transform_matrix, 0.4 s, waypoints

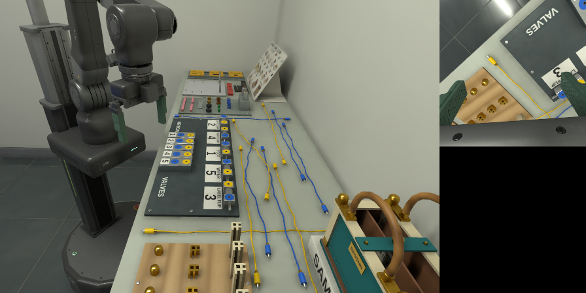R 489 -131 271, 0 0 -100, 0 100 0, 110. Camera 946 -493 570, -46 71 -53, 82 57 4
matrix: -1.000 0.000 -0.001 0.489 0.000 1.000 0.000 -0.131 0.001 0.000 -1.000 0.271; gripper: 0.110

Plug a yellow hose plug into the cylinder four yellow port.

matrix: -1.000 0.000 -0.001 0.485 0.000 1.000 0.000 -0.118 0.001 0.000 -1.000 0.268; gripper: 0.070
